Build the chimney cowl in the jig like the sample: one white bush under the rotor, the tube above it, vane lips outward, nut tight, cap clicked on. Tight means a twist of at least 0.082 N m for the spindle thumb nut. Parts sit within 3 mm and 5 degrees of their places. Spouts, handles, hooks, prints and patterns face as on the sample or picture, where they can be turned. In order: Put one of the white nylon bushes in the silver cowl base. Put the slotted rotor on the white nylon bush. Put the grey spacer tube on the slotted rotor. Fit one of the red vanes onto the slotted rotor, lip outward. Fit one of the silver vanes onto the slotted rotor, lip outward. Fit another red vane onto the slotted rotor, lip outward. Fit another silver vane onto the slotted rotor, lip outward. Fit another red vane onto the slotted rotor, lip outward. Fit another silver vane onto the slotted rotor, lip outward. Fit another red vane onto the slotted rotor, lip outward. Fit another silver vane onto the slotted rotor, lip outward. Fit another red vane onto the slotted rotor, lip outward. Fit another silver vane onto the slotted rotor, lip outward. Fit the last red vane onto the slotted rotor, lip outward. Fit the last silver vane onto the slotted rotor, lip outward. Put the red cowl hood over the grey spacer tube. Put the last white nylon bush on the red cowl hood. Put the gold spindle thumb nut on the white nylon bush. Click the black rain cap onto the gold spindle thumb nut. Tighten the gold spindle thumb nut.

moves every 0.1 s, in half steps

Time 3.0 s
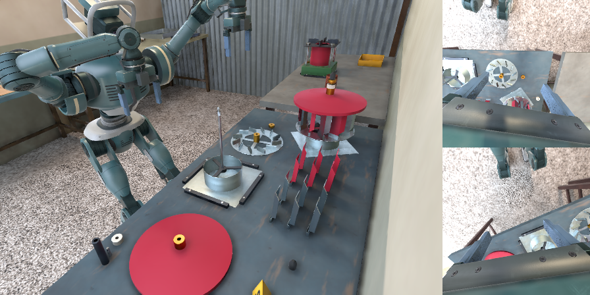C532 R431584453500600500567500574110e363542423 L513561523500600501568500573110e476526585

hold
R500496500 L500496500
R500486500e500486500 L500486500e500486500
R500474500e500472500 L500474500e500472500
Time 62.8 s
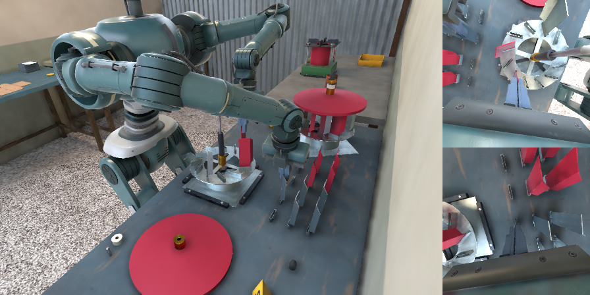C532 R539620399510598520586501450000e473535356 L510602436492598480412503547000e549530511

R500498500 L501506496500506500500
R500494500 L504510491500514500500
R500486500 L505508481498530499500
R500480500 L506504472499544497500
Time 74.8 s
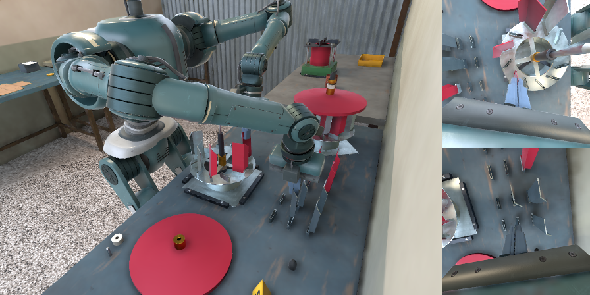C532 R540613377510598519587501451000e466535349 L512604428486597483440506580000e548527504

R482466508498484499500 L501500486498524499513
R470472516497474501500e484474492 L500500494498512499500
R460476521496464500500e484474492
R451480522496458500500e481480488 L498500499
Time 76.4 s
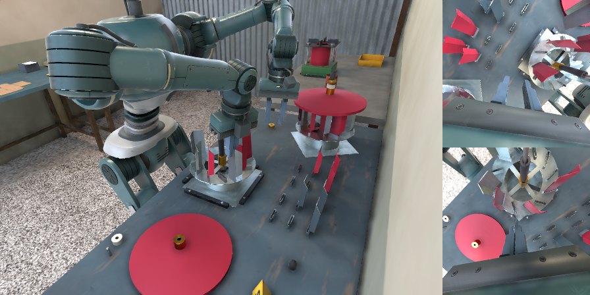C532 R500597398488598515583501556000e452522341 L535595432491599493400491504028e547520509

R474500535501494503500 L549512496518400498500e496486471
R477504532 L545512494516400498500
R479504531 L545512494515398495500
R482504525 L546512497514398492500
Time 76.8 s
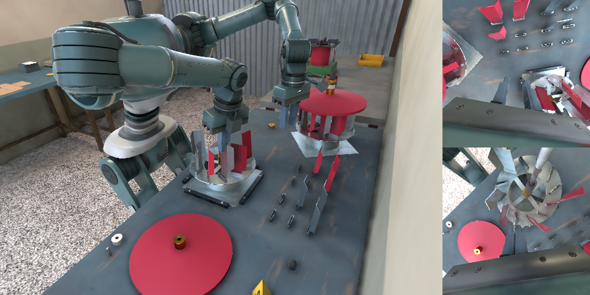C532 R495597405487598515582502557000e454522343 L546597431496600501426498433028e546518503

R486502520 L546512497513400490500
R490502513e502492505 L547512495511400489500e493488463
R495500507 L545512494509400488500e491488462
R499500504 L545510494508400486500e494498466
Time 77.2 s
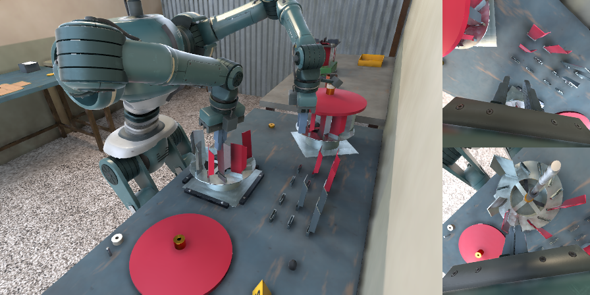C532 R493598408487598515582502557000e455521344 L556600430501600508493508401028e544516495

L545512496507402483500e501514470
L546518497505400481500e502520473
L545522496504402480500e504530474
L543530495504408480500e503534471
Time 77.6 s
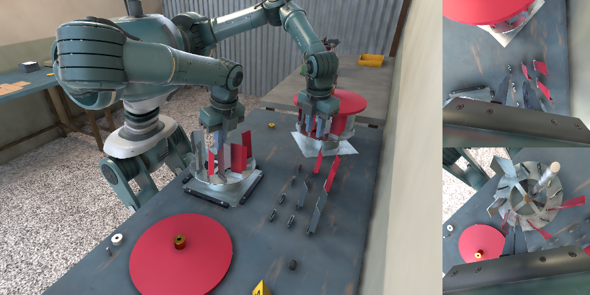C532 R493598408487598515582502557000e455521344 L566604429507599516563508423028e545520489

L536538495503418482500e501534470
L524538499501448487500e505536483
L509532499500478494500e505530493
L504520501
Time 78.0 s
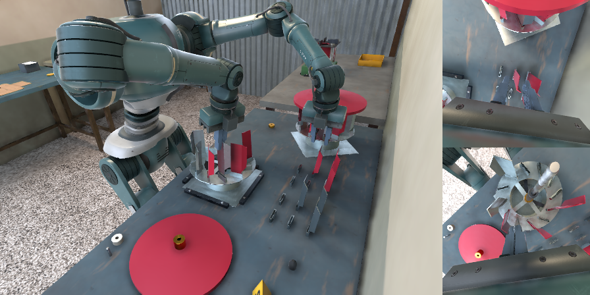C532 R493598408487598515582502557000e455521344 L570612428509598519586503448028e545528484

hold
hold
hold
R501504498501498498500 L498508499
R503510497 L498520499
